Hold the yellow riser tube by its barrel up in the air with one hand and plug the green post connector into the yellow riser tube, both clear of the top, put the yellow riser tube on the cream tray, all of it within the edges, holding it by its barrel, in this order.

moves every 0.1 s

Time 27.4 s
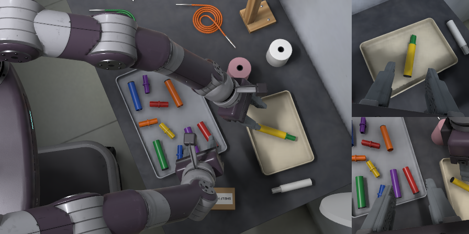C577 R513809303507579561591470528046e462715253 L550821322560577481470500405045e470723333

hold
hold
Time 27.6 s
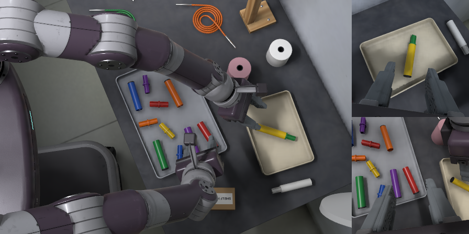C577 R513809303507579561591470528046e462715253 L550821322560577481470500405045e470723333

done
